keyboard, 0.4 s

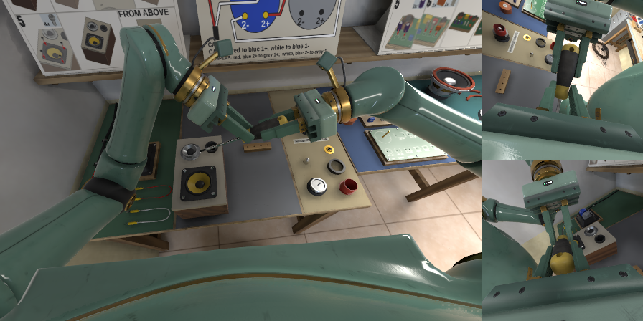R 52 290 248, -93 34 -11, -1 29 96, 32. L 12 295 245, 73 66 -18, 1 -28 -96, 26. Base. Head -5 59. Camera 596, 0 86 51, 100 0 0

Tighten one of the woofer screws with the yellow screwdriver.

R> x31 L> f1 z14
